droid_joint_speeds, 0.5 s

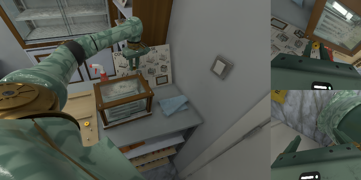R joints -38 9 -10 75 10 -39 5, -9 -254 641, 1 0 -100, -32 95 -1, 110. L joints 71 58 -61 73 117 -120 128, 499 462 1121, -1 0 -100, -97 26 1, 26. Torso joints 477. Base. Camera 87 57 1517, 51 49 -71, 69 -72 0

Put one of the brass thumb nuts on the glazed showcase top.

[0.00, 0.00, 0.00, 0.00, 0.00, 0.00, 0.00, 0.00, 0.07, -0.16, -0.12, -0.38, -0.12, 0.17, 0.89, 0.85, 0.000, 0.000, 0.000, 0.000]
